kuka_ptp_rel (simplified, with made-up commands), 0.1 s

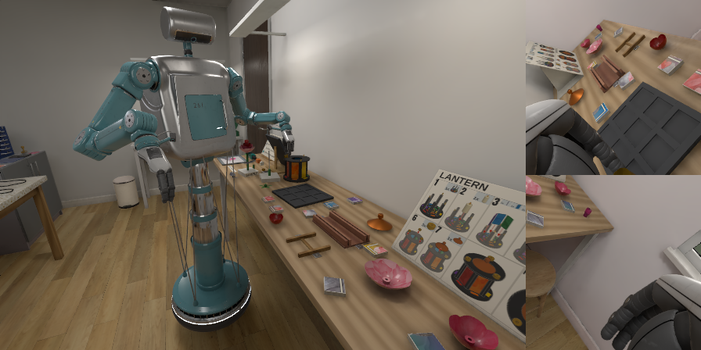R joints -4 40 5 121 25 -79 30, 400 -387 242, 0 0 -100, 97 -25 0, 30, tips 15 25 124, 21 69 125, 4 70 126. L joints -35 36 32 115 70 -64 -43, 266 422 184, 0 0 -100, -86 50 0, 9, tips 15 -28 124, 15 -60 126, 7 -44 63. Torso joints 508. Base. Camera 1021 -691 499, -62 72 -31, 77 64 -3

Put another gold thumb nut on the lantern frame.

R: PTP_REL {A1 0.03, A2 0.04, A3 0.05, A4 0.09, A5 0.06, A6 -0.11, A7 0.02}
R: GRIP(29.9)
L: PTP_REL {A1 1.79, A2 0.49, A3 1.45, A4 -2.21, A5 -1.51, A6 -0.12, A7 3.98}
L: GRIP(0.0)
